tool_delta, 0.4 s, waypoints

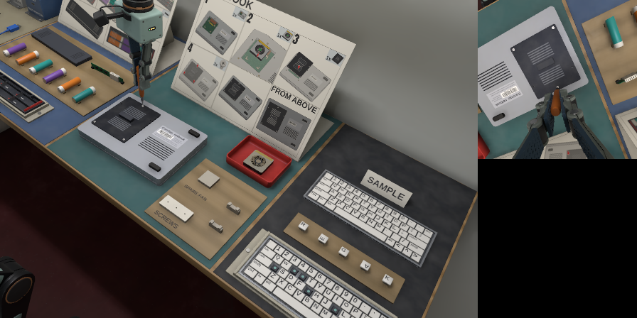R -177 627 829, -3 100 -6, -70 2 72, 11. Base. Camera 739, 7 73 68, 100 -9 0

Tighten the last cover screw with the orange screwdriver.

R500500505500500500495 B500500500
